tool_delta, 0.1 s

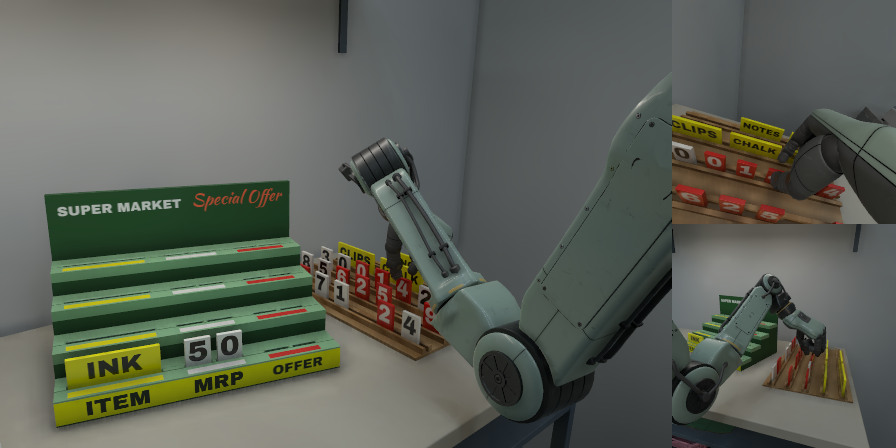R 136 338 922, -12 95 29, 86 -4 50, 7, tips 20 37 149, 21 74 151, 8 53 90, -13 48 79. Base. Camera 416, 1 27 96, 100 -3 0

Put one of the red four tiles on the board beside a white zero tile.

R496500510500500500494t500503500i500494500m500500500r500500500 B500500500
